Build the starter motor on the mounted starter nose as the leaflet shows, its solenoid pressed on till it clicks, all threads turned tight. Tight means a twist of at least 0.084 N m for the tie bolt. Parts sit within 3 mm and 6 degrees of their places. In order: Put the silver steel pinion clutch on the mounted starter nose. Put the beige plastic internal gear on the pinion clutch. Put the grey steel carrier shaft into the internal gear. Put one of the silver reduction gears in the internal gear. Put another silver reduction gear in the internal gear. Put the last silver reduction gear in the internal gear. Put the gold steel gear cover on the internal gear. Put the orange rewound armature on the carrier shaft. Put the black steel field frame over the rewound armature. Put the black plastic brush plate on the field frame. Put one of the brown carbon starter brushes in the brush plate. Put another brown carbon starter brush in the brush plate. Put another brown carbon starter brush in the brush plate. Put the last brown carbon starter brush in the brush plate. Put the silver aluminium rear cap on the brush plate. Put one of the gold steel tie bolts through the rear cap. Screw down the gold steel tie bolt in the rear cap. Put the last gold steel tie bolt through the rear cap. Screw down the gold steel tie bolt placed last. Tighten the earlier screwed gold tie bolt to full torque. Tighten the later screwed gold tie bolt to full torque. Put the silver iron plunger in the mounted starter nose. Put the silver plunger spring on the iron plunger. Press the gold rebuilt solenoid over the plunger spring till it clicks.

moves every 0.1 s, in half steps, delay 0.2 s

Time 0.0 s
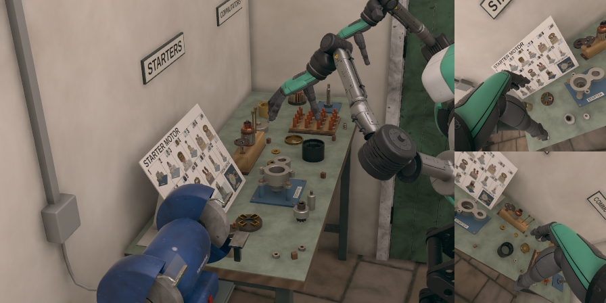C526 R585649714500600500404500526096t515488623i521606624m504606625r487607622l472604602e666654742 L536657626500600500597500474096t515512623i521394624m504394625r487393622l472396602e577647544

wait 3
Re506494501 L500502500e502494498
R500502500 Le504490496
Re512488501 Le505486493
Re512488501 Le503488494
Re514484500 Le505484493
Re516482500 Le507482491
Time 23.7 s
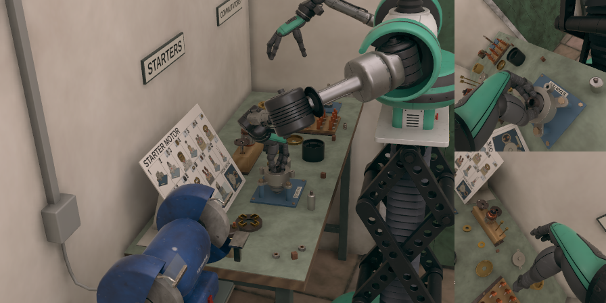C526 R543659767500600500401500487096t515488623i521606624m504606625r487607622l472604602e643644767 L526714662499600501439500421019t516470624i524435625m506435624r490457556l478458551e527632570

Lt500505500i500497500m500497501
Lt500505501m500497502
Lt499505501i500497501m501497502r500503510l501503509
Lt500497500i499501500m500499501r500503509l501503508
Lt501489498i499505499m500503499r500501505l501501504
Lt501482495i499509498m500507498r500499497l500499498
Ri501500500r500492501l500499501 Lr500500497l501500497
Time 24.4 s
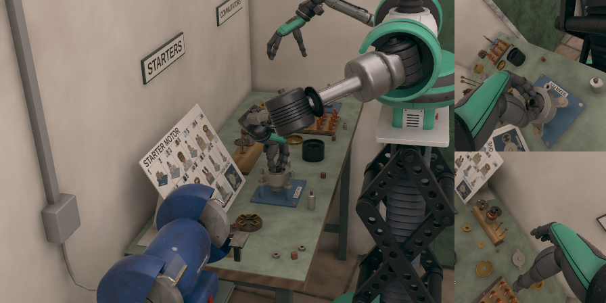C526 R543659767500600500401500487096t515488623i521606624m504606625r487607622l472604602e643644767 L526714662499600501439500421019t516469623i523435624m506435624r490460564l479461558e528632570

Ri502500500m501500500r500462496l502480507 Lt501485495i499508498m500508497r500500497l501500498
Rm502500500r502437471l505448499 Lt501485495i499508498r500500497l501499498
Ri502500500m502500500r502446450l507437471 Lt501484495l500500498
Rr502472451l505457452 Li499508498r500499497l500500498
Rr501495472l502486460 Lm500507498l500500498
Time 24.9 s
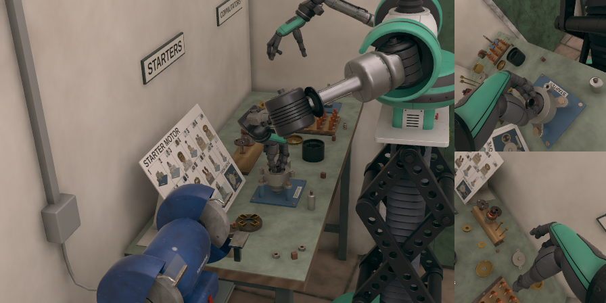C526 R543659767500600500401500487096t515488623i523606624m506606625r489545595l477553601e643644767 L526714662499600501439500421015t516467623i524437625m506437624r490459559l479460554e528632570

Rl500500484
Rr500501497l501500498
R499504508500504500500t500505501i500494501m500495500r500500498l501500497 L500486500t501492498i499505499m500504499r500499498l500499498
R494514523500512500500 L500462500t500501500i499500500m500499500e497478492
R488526539500522500500t500504501m500495500 L497434492502496500500t500504501i499499500m500498500r499499500l500499500e502464478
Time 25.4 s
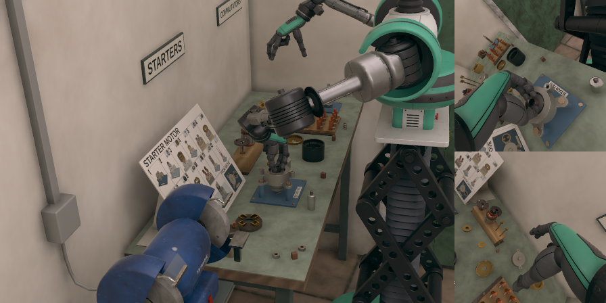C526 R542659768500600500401500488096t515489623i524604625m506605625r490541567l479538562e643644767 L526713662500600500439500421015t516467623i524436625m506437625r490458557l479459552e528631570

R486534556500532500500t500505501i500498500m500499500 L493412475502490500500r500501504l501501504e511454457
R483538564500536502500t500502500i500499500m500498500 L489406455500482500500t500503500i500498500m500498500r500501506l501501505
R481544566500538502500t500501500i500501500 L485416435498476500500t499503500i500497500r500502506l500502505
R481546566500538500500i500501500 L480426422500470498500l500501503
R481546568502538500500 L477434416500468498500r500500502
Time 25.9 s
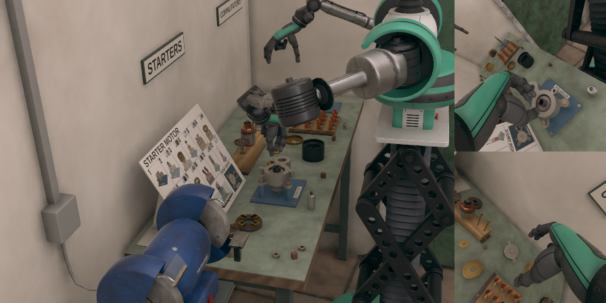C526 R538669782500600499401500515090t515495624i524599625m506600625r490540566l479539560e642645767 L523693653498600501449500414022t515471624i523434625m506434625r490459561l479460555e533620557

R479548569502538500500 L474440412500466498500r500500502l500500502
R479552569502540502500 L474444410498464498500r500500502
R479554571502540502500 L474446408498462498500r500500502
R481556568500538500500 L476450406498464498500r500500502l501500502
R479560569500538500500 L474454404500464498500
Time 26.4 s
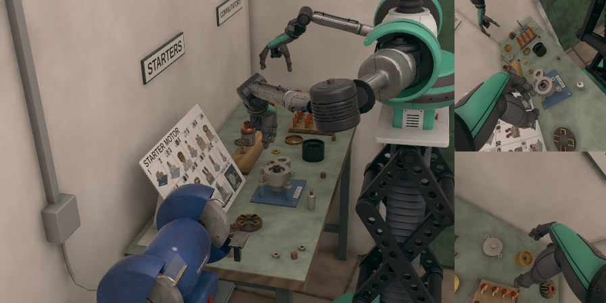C526 R533682800500600500413500549091t515494624i524600625m506600625r490540566l479539560e635648767 L517677630499600500479500402024t515473624i523433625m506434625r490460565l478461558e552616536

R479566569502540500500 L472458404500462498500
R479572569502538500500 L474462404500462498500
R479578567502538502500 L474464404498462498500
R482586560502534502500 L474470406498464498500
R485592550502528500500 L474474408498464498500
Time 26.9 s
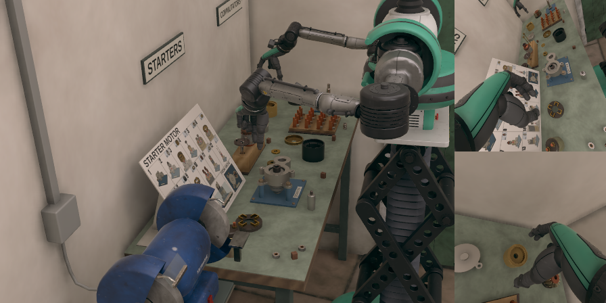C526 R528700818500600499434501575091t515494624i524600625m506600625r490540566l479539560e621655763 L510666604500600500514500401024t515473624i523433625m506434625r490459566l479461560e574615526

R488584534502520500500e462510484 L478482422500470500500e545516491
R492566515e464510484 L484496441500478500500
R499542506502504500500 L490504467500486500500e516508500
R498516500 L497500486e508502501
hold
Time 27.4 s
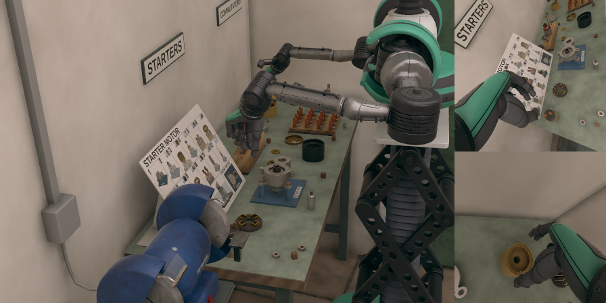C526 R526718826500600500446500584091t515494624i524600625m506600625r490540566l479539560e609658759 L505662586500600501537500407024t515473624i523433625m506434625r490459566l479461560e585617524

hold
L500500500
R502508500
R504520500
R504534500
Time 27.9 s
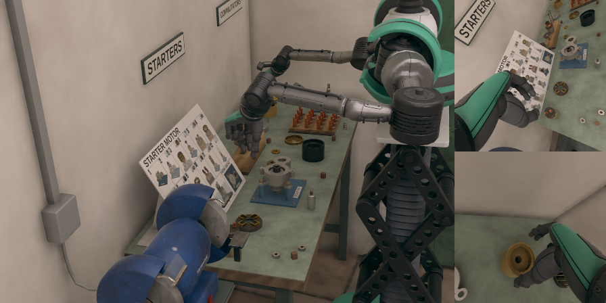C526 R526720826500600500447500585091t515494624i524600625m506600625r490540566l479539560e609659758 L505662586501600500538500407024t515473624i523433625m506434625r490459566l479461560e585617524

R502540500
R500536500
R500526500
R500514500
hold
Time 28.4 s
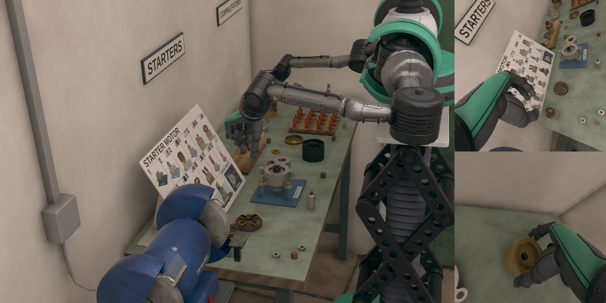C526 R527729826500600500447500585091t515494624i524600625m506600625r490540566l479539560e606660756 L505662586501600500538500407024t515473624i523433625m506434625r490459566l479461560e585617524

hold
hold
Rt500506500i500494500m500494500
Rt500512500i500489500m500489500
Rt500512500i500488500m500488500
Rt500501500i500499500m500499500
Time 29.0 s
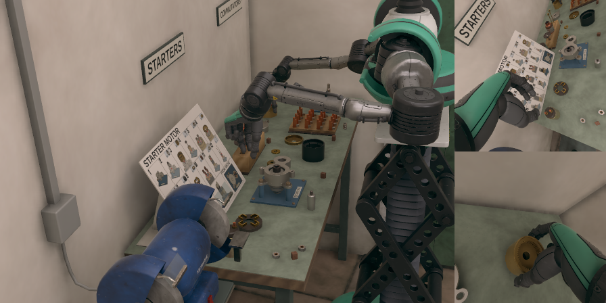C526 R527730826500600500447500585079t515500625i524594626m506594625r490540566l479539560e606660756 L505662586501600500538500407024t515473624i523433625m506434625r490459566l479461560e585617524

Rt500507501i500498501m500498500r500500499l500500499
Rt500517501i499494501m500494500r500500497l500500497
Rt501523499i499490500m500490499l501500497
Rt501520499i499490500m500490499r500500497
Rt501520499i499489500m500488499r500500497l501501497
hold
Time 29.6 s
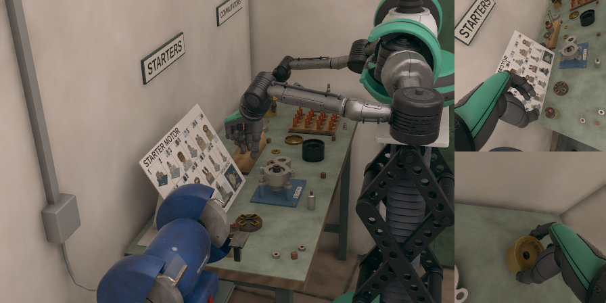C526 R527730826500600500447500585071t515505625i524591626m506591625r490540563l479539557e606660756 L505662586501600500538500407024t515473624i523433625m506434625r490459566l479461560e585617524

Rr500500497
Rr500501497l500500498
hold
R500496500r500501497l500500498 L502496500
R502476498 L512480497
R501452492 L527464491
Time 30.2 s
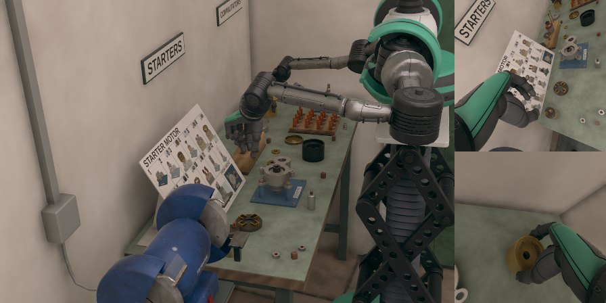C526 R527730826500600500447500585071t515505625i524590626m506591625r490541558l479540553e606660756 L505662586501600500538500407024t515473624i523433625m506434625r490459566l479461560e585617524

R503432470t500520499r500501499l500501499 L554458482
R508424443 L574462476
R510428423 L570478478
R509440411r499502499l500501499 L551494485
R508452403 L523500491e523510504
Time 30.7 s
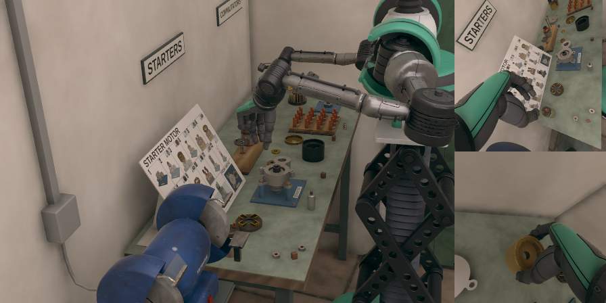C526 R527715818500600501447499585071t515505625i524590626m506591625r490542556l478541551e618661758 L516654582500600500538500408024t515473624i523433625m506434625r490459566l479461560e599619524

R507458401
R507462399 L498502500
R507464399e520506496
R509468396e513506495
R509470396 L502498500
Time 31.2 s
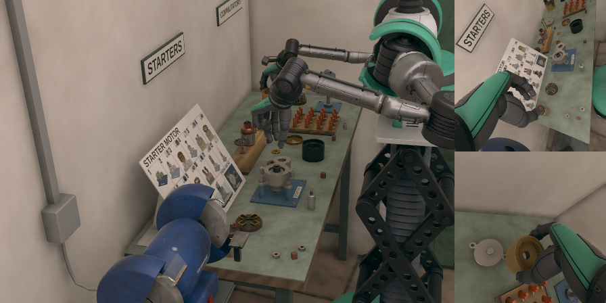C526 R530703792500600501447499585071t515505625i524590626m506591625r490543556l478542551e628663757 L521654581501600500538500407024t515473624i523433625m506434625r490459566l479461560e602621524

R509474394
R509476392
R509480392498500500500
R509482394
R507488395
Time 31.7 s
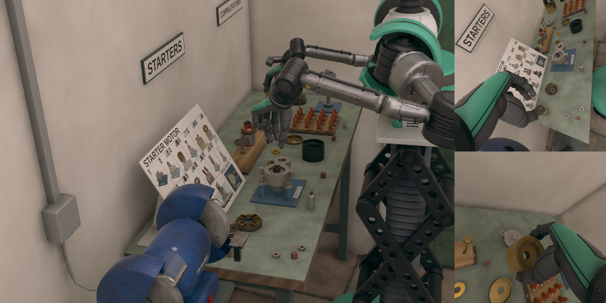C526 R532696764500600501447499585071t515505625i524590626m506591625r490543556l478542551e629667753 L521654581501600500538500407024t515473624i523433625m506434625r490459566l479461560e602621524

R505492401e475520476
R504500425
R505506451
R503506475
R501502492
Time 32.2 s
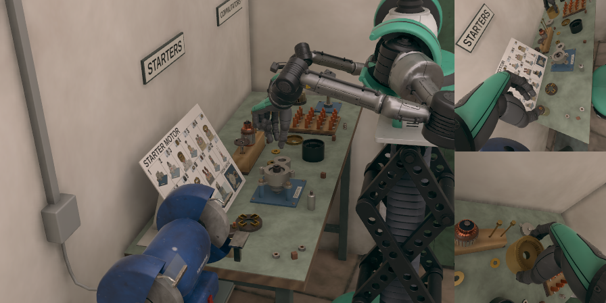C526 R534695741499600501447499585071t515505625i524590626m506591625r490543556l478542551e624672748 L521654581501600500538500407024t515473624i523433625m506434625r490459566l479461560e602620524

hold
hold
hold
B499503500
B498509500
B497516500
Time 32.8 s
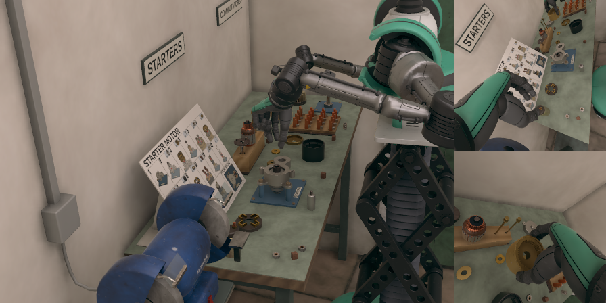C526 R534695739500600501447499585071t515505625i524590626m506591625r490543556l478542551e624672747 L521654581501600500538500407024t515473624i523433625m506434625r490459566l479461560e602620524

B496523500
B494528500
B493533499
B493538499
B493542500
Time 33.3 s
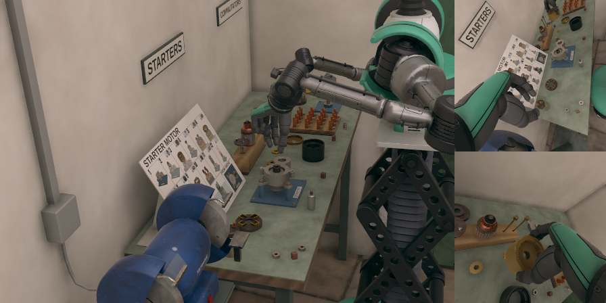C526 R533696728500600500447500585071t515505625i524590626m506591625r490543556l478542551e623672734 L520654570501600500538500407024t515473624i523433625m506434625r490459566l479461560e601620511

B492545500
B491547499
B490548499
B490548500
B491547500
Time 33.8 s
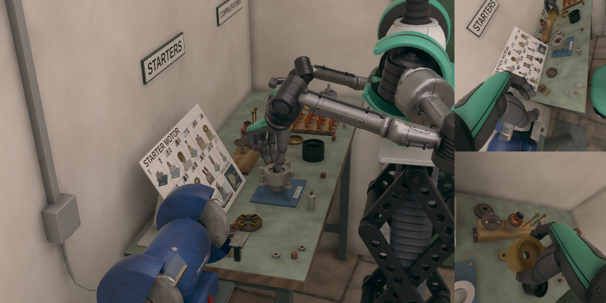C526 R530696704500600500447499585071t515505625i524590626m506591625r490543556l478542551e620672710 L517654547501600500538500407024t515473624i523433625m506434625r490459566l479461560e598620487

B491546499
B492544499
B492541500
B493536500
B494531500
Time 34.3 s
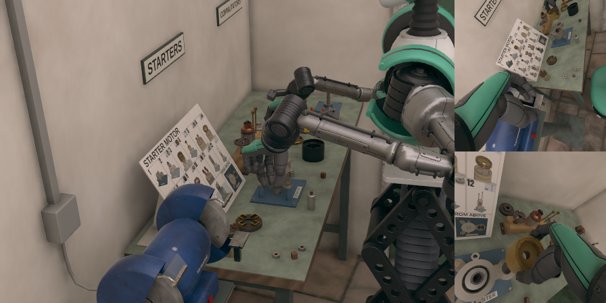C526 R528695680500600501447499585071t515505625i524590626m506591625r490543556l478542551e617672686 L514654522501600500537500407024t515473624i523433625m506434625r490459566l479461560e595620463

B495526500
B496520500
B498513499
B499507500
hold
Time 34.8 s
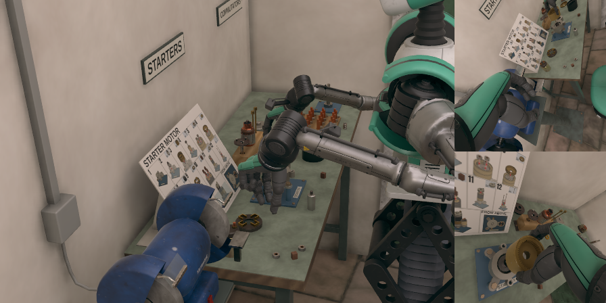C526 R526695665500600501447499585071t515505625i524590626m506591625r490543556l478542551e616672673 L512654507501600500537500407024t515473624i523433625m506434625r490459566l479461560e593620450

hold
hold
hold
hold
R500500496
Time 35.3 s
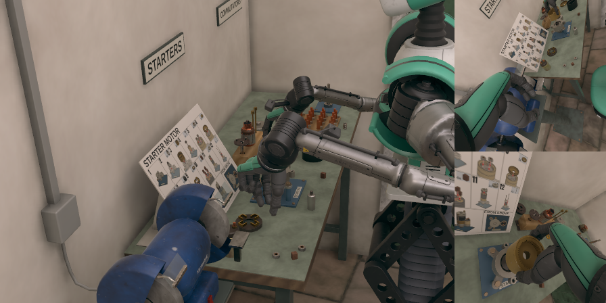C526 R526695665500600500447499585071t515505625i524590626m506591625r490543556l478542551e616672672 L512654507501600500538500407024t515473624i523433625m506434625r490459566l479461560e593620449

R497512492
R495524487
R495528488
R500526496502498500500
R502516500
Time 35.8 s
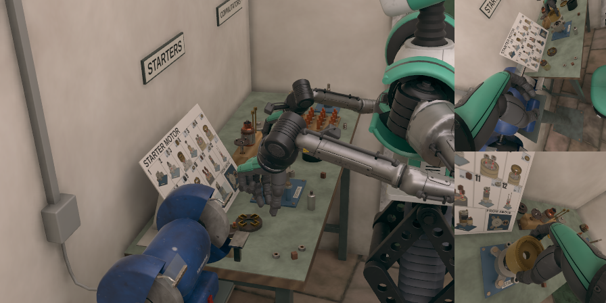C526 R525699662500600500447499585071t515505625i524590626m506591625r490543556l478542551e616674671 L512654506501600500538500407024t515473624i523433625m506434625r490459566l479461560e593620449

R502504500500500500500
R500498500
hold
hold
hold
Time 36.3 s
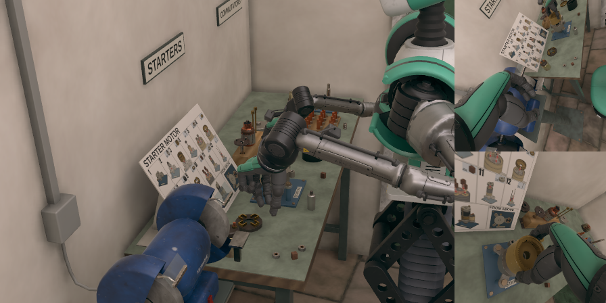C526 R525702662500600501447499585071t515505625i524590626m506591625r490543556l478542551e617674671 L512654506501600500537500407024t515473624i523433625m506434625r490459566l479461560e593620449

R500514498
R500528498502500498500
R502530498
R500520500
R500512500
hold
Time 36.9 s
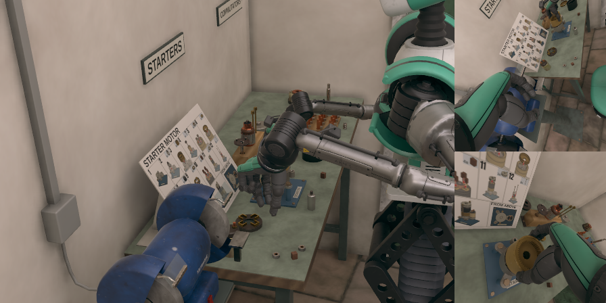C526 R525707662501600502447499585071t515505625i524590626m506591625r490543556l478542551e617675670 L512654506501600500538500407024t515473624i523433625m506434625r490459566l479461560e593620449

hold
Rt500515499i500492500m500492499
Rt500505500i500497500m500497500
Rt500499500i500501500m500501500
Ri500502500m500502500
Rt500499500i500502500m500502500
Rt500499500i500502500m500502500
hold
Rt500499500
Rt500498500m500501500r500499502l500499501
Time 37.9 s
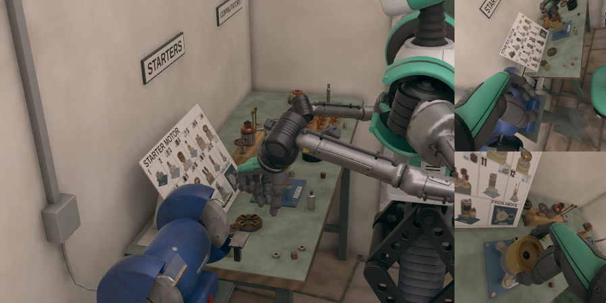C526 R525708662501600502447499585077t515502625i524593626m506594625r490543556l478542551e618675669 L512654506501600500538500407024t515473624i523433625m506434625r490459566l479461560e593620449

Ri500501500r500498506l501498505
Rt500498500r500498504l501499504
Rr501497504l500500505
Rr501498504l500499504
R500496500t500502500i500498500m500497500r500499506l501499505
R500476500t500504500i500496500m500495500l501499503
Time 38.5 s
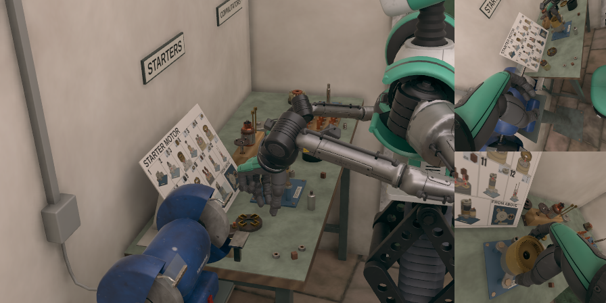C526 R525708662501600502447499585080t515499625i524594626m506594625r490540562l478540557e618675669 L512654506501600500538500407024t515473624i523433625m506434625r490459566l479461560e593620449

R500454502t500504500
R495454511500492500500t500504500i500496500m501500500
R488464519500484500500t500510500i499496500m500495499r500501499
R482478534500474498500t502535496i498483500m500483498r500500498l500501498
R475486545498468500500t500500499i500499500m500498500r500501500l501500500e510468539
